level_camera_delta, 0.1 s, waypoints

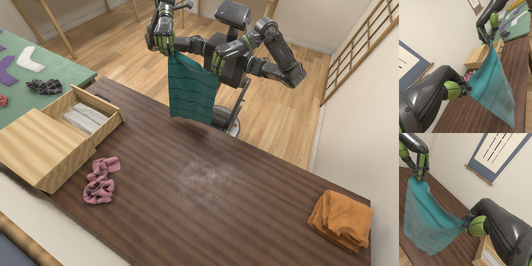R -102 455 726, 10 94 -33, -11 -31 -94, 0, tips 11 43 123, 21 47 125, 3 50 127, -12 47 122, -27 49 109. L 91 454 623, -30 95 -9, 92 31 24, 0, tips 13 -56 121, 22 -51 126, 3 -46 125, -13 -47 122, -28 -49 109. Base. Camera 886, 4 83 56, 100 -5 0

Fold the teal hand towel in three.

R495504491501500499500t511540475i497477487m503486492r500500500l500500500 L495504491501501499500t509468478i496526487m503510494r500500500l500499500 B503500500
